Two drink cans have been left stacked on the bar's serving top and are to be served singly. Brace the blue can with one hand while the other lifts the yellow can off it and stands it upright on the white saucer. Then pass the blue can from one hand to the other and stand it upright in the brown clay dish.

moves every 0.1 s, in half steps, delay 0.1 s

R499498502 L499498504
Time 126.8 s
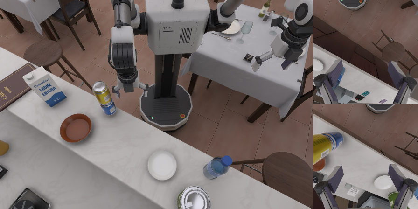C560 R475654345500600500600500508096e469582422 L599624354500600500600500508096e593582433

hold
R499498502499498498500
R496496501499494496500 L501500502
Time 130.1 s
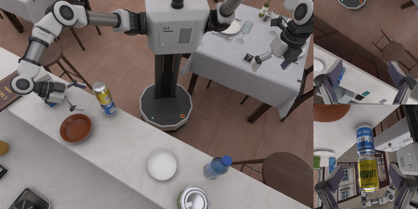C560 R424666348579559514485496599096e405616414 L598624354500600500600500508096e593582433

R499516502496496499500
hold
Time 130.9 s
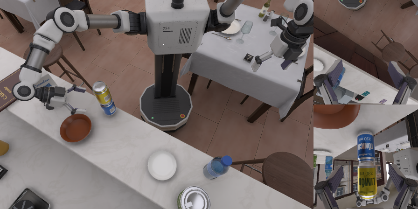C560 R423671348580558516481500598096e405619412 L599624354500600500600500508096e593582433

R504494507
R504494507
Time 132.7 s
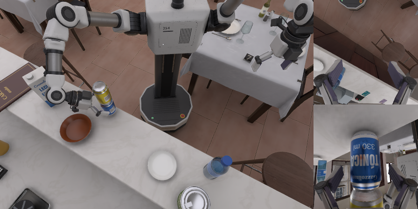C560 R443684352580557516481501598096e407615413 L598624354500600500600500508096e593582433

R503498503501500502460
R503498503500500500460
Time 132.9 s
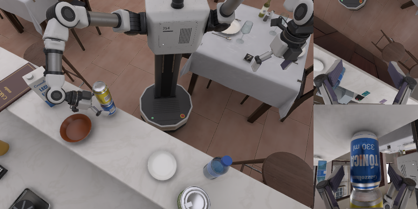C560 R443684352580558516481500598086e407615413 L598624354500600500600500508096e593582433

R503498503500500500460
R501498504500500500490
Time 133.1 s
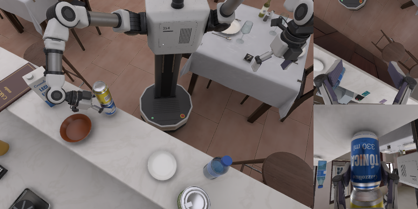C560 R443684352580558516481500598061e407615413 L599624354500600500600500508096e593582433

R501498504500500500490
R501498504500500500490
hold
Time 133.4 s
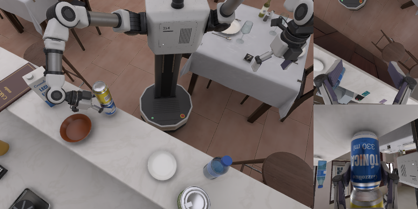C560 R443684352580558516481500598060e407615413 L599624354500600500600500508096e593582433

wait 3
R502494501
R502490501
R503478503
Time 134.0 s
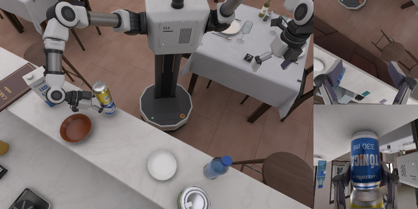C560 R443684352580558516480500598060e407615413 L599624354500600500600500508096e593582433

R504466505
R504460505
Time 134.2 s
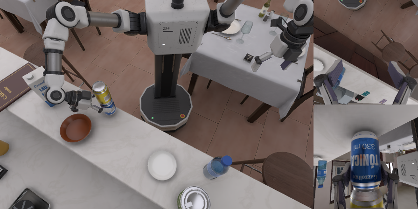C560 R443683352580557516481500598060e407614414 L598624354500600500600500508096e593582433

R501460504
R501470504
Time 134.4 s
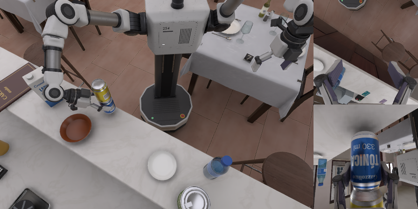C560 R443679352580558516481500598060e407613415 L598624354500600500600500508096e593582433

R501482504
hold
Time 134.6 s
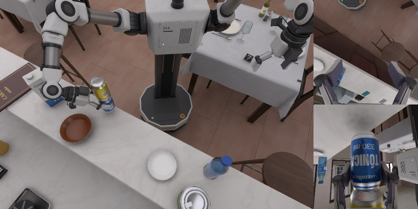C560 R443676352580558516481500598060e407612416 L599624354500600500600500508096e593582433

hold
R503496503
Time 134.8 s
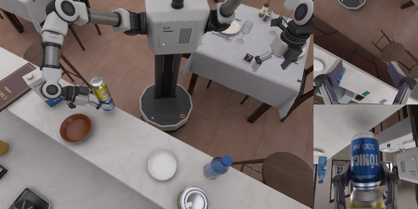C560 R443676352580558516481500598060e407612416 L598624354500600500600500508096e593582433

hold
L504498505500500500491
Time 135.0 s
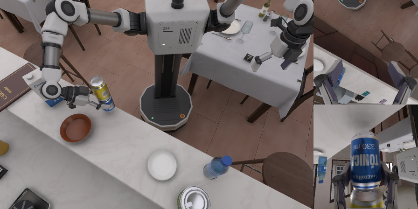C560 R443676352580557516480500598060e407612416 L598624354500600500600500508096e593582433

R503494503 L501500504
R504494501500502500500 L496506501501498502500
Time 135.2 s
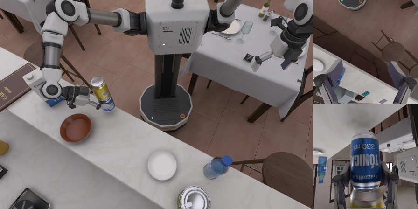C560 R443676352580557516481500598060e408611416 L599624354500600500600500508094e593582433

R508496498 L484514496504494505500
R510496493500502500500 L473522493505490509500
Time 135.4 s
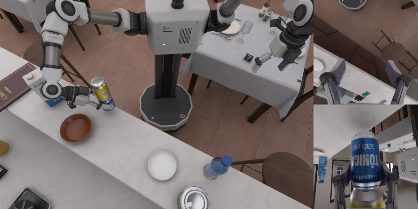C560 R444675352580557515481500598060e408611416 L597625354499600501600501509087e593582432

R517496487500504500500 L457536488508484512500
R524496481498506501500 L443546483511480516500
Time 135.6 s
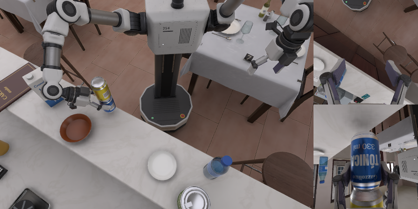C560 R445676351580557515482500598060e409611415 L594628353496600503599504513087e592583430

R532496474498508501500 L430554481514476519500
R537496470499510498500 L425558478516474520500
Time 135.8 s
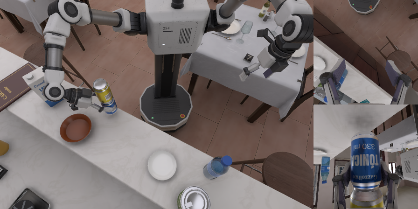C560 R447676349581558513484500599060e411611413 L589632351492599506598507519087e590585427

R544496466499510498500 L421562477517472524500
R550494465500510500500 L420560475517472524500
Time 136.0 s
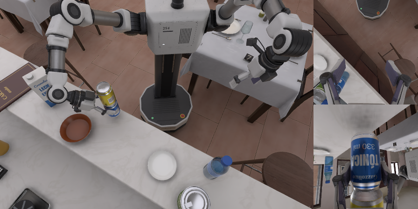C560 R452676344581557510488500599060e414610411 L578640347482598512594513531087e587588422

R556494463498510501500 L422556475517472524500
R558496464498508501500 L424554476517474524500
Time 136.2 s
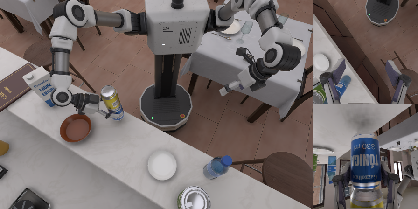C560 R457676340581558508491500600060e418609408 L569646344473595516589518542087e585592417

R558496464500506500500 L426552476518474526500
R559496466500506500500 L429552477520474525500
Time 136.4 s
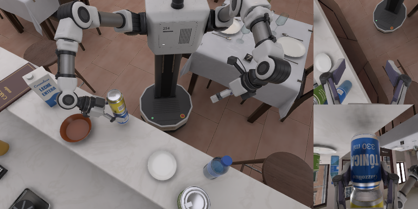C560 R463676336581558506493500600060e423608405 L561652341464591519583522551087e582597412

R559496466498506499500 L431550476519472524500
R559498468498506499500 L433548476519472524500
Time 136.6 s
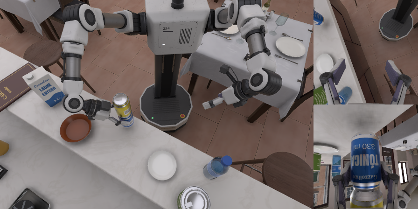C560 R469676332581558504495500600060e429608402 L554657338454586522576524561087e581602407

R560498470 L435544477519474524500
R558500471500504500500 L438544479519474524500
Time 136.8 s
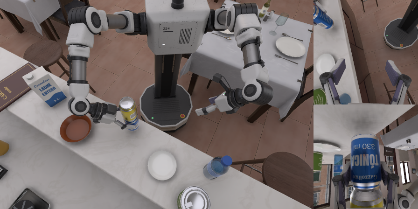C560 R475677328582558502497500600060e434609399 L546662335446580524567525570087e580607403

R552500472500504500500 L439542478519472524500
R545500476499504498500 L439542478521472523500
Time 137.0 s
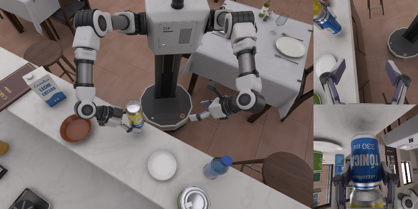C560 R481677324581558502498500600060e440609396 L540667332437574524558525577087e578613399

R538498481499504498500 L438540479521472523500
R531498485498504501500 L438538479519472522500
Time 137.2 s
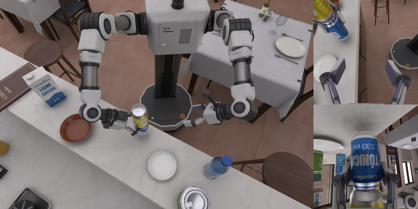C560 R486678322582558501499500600060e444611394 L533672330430567523549522585087e577618396

R522498491498504501500 L438538479519472522500
R515496496 L438538479521474523500
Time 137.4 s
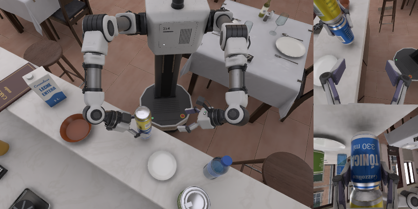C560 R488678320581558500500500600060e447611392 L526676327423560520539519590087e575623394

R510494499 L439538478521474523500
L441536477519472522500
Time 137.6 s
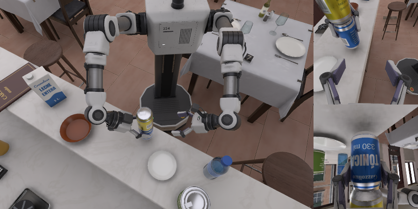C560 R490678319582558499501500600060e448612392 L519680324417552518529514595087e574628392

R503496503 L444532481518474520500
L452528485516478518500
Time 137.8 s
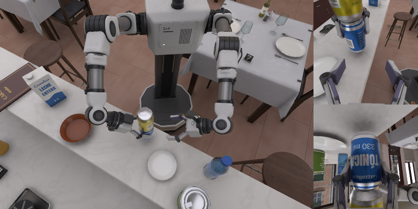C560 R490678319582558499501500600060e448612392 L514683322413547514521510597087e572633390

L463520488513482515500
L475514493509486510500
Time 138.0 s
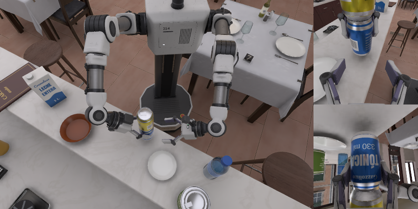C560 R490678319582558499501501600060e448612392 L508687319408539509512504599087e570638389

L487506498504492507500
L494504502503496503500
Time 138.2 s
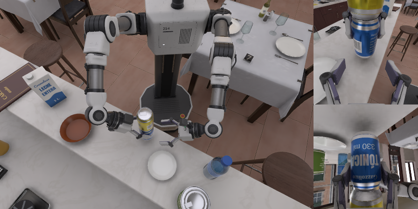C560 R490678319582558499501501600060e448612392 L505689318407536507507501600087e569640389

hold
hold
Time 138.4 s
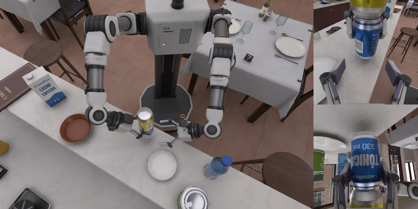C560 R490678319582558499501501600060e448612392 L504689318407535506507500600087e568641388

hold
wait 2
L505496509
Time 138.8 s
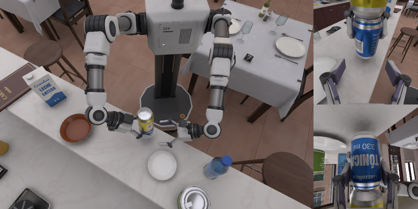C560 R490678319582558499501501600060e448612392 L504689318407535506506500600087e568642388

L505494511
hold
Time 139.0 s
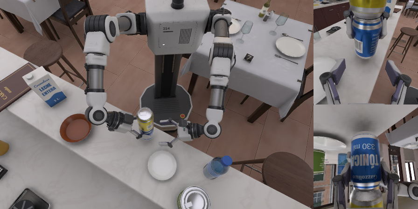C560 R490678319582558499501500600060e448612392 L505689318407535506506500600087e568641389

hold
hold
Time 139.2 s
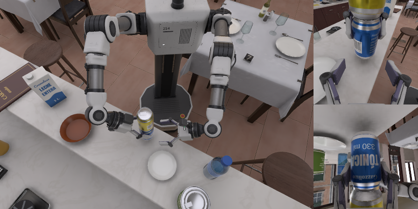C560 R490678319582558499501501600060e448612392 L505689318407535506506500600087e568640389

R503498503
R503504503
R501514504
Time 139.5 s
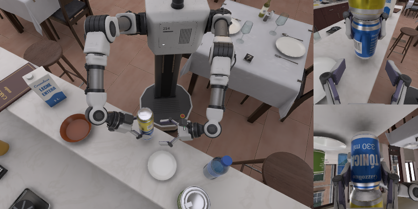C560 R490679319582558499501501600060e448612392 L505689318407535506506500600087e568640389

R502522506502500499500
R502522506
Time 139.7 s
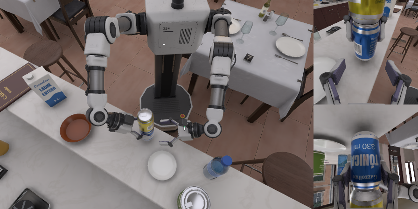C560 R490680319582558499501501600060e449613391 L505689318407535506506500600087e568640389

R501516504
R501508504
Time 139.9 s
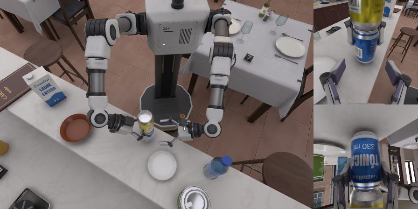C560 R490684319582557499501500600060e449614390 L505689318407535506506500600087e568640389

R501502504
hold
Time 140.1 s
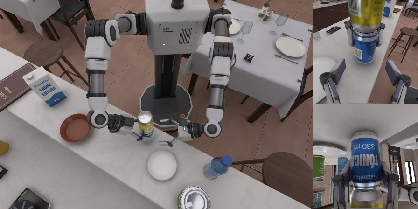C560 R490684319582557499501500600060e448615390 L505689318407535506506500600087e568640389

R503502503 L504498505
hold
